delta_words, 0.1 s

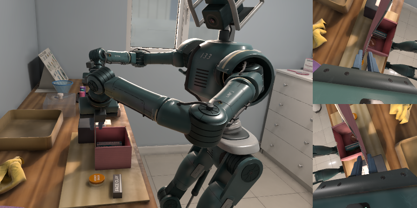R -234 346 1050, 5 85 -53, -100 0 -10, 17. L -174 343 793, -18 85 50, 94 0 35, 16. Base. Camera 545, 2 31 95, 100 -7 0

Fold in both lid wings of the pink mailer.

R down 5 near 4 tipaway 0 close 4 L left 2 down 8 away 4 ccw 1 close 4 B500500500
